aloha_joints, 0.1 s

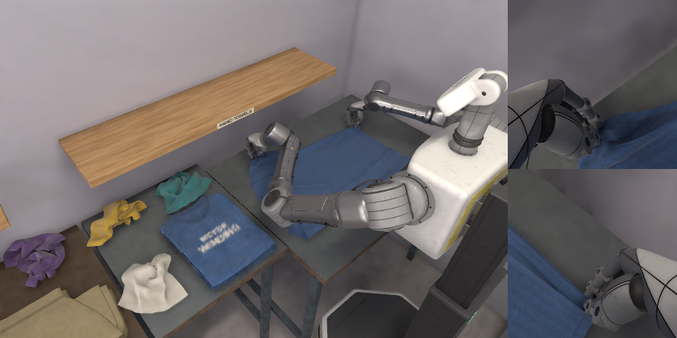R joints 28 54 -29 90 48 -66 27, 670 -456 29, -15 0 -99, 99 0 -15, 0, tips 19 52 130, 25 65 135, 6 62 134, -11 59 131. L joints 50 17 -49 74 14 -69 57, 785 54 47, 9 0 -100, -100 0 -9, 0, tips 19 -52 130, 28 -62 135, 6 -61 134, -11 -57 131. Torso joints 720. Base. Camera -201 887 1139, 57 -47 -67, -63 -77 0
[0.866, 0.298, -0.862, 1.289, 0.239, -1.198, 1.002, 0.00, 0.019, -0.052, 0.130, 0.028, -0.062, 0.135, 0.006, -0.061, 0.134, -0.011, -0.057, 0.131, 0.489, 0.951, -0.512, 1.574, 0.836, -1.151, 0.471, 0.00, 0.019, 0.052, 0.130, 0.025, 0.065, 0.135, 0.006, 0.062, 0.134, -0.011, 0.059, 0.131, 0.720, 0.000, 0.000, 0.000]

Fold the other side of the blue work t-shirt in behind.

[0.806, 0.326, -0.872, 1.420, 0.102, -1.214, 1.067, 0.00, 0.021, -0.077, 0.116, 0.022, -0.043, 0.127, 0.006, -0.053, 0.130, -0.011, -0.057, 0.131, 0.482, 0.962, -0.503, 1.594, 0.844, -1.158, 0.476, 0.00, 0.021, 0.076, 0.116, 0.022, 0.044, 0.126, 0.006, 0.054, 0.130, -0.011, 0.059, 0.131, 0.720, 0.000, 0.000, 0.000]
